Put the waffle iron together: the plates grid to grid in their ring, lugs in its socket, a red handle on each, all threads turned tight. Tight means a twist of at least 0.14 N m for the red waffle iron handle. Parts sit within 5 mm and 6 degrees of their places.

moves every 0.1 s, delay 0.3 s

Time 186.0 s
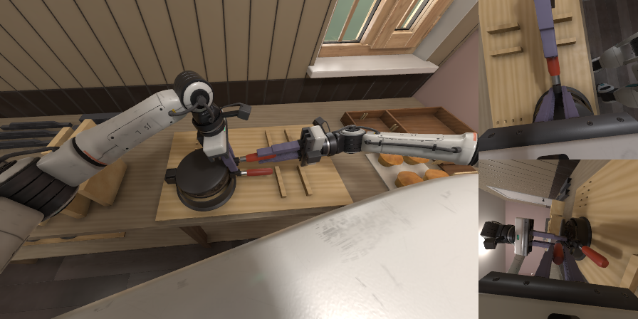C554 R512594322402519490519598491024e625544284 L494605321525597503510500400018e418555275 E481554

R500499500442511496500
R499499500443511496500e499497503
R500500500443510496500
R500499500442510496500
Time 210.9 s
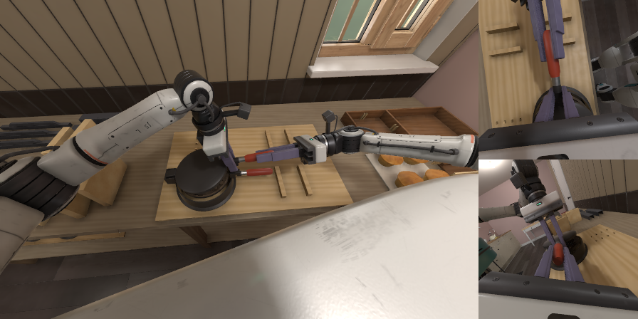C554 R511594322402518490503559581025e625546284 L494605320525597502510499400018e418555275 E481554

R500500499468506498500
R500500499479504498500
hold
hold
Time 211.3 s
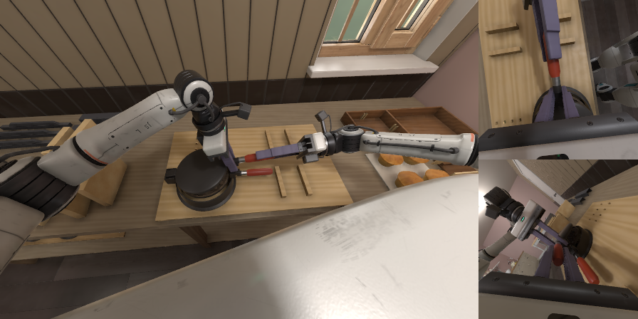C554 R511594322402518490513590541025e625545284 L494605320525597501509499400019e418555275 E481554

hold
hold
R499500500499500500512
hold
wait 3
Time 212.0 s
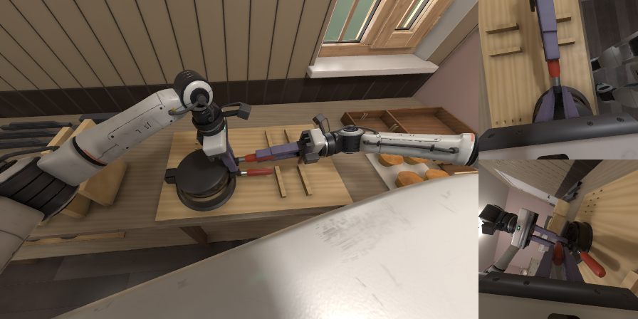C554 R511594322402518490516596524024e625545284 L494605320525597502509499400019e418555275 E481554

R500499500499500500500
hold
R500500500
hold
